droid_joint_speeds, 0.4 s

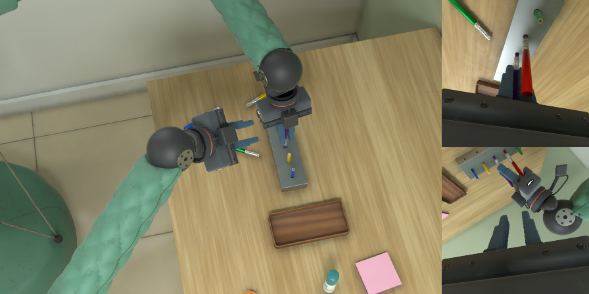R joints 80 7 -75 96 -122 54 -126, 763 361 247, 36 73 -57, -68 63 37, 24. L joints 76 68 -77 100 87 -76 -8, 799 464 83, 19 -17 -97, 64 76 0, 9. Torso joints 567. Camera 1092 -205 1576, -25 35 -90, 86 51 -4

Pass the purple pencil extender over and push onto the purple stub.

[0.00, 0.00, 0.00, 0.01, 0.00, 0.00, 0.00, 0.78, 0.00, 0.00, 0.00, 0.00, 0.00, 0.00, 0.00, 0.82, 0.001]
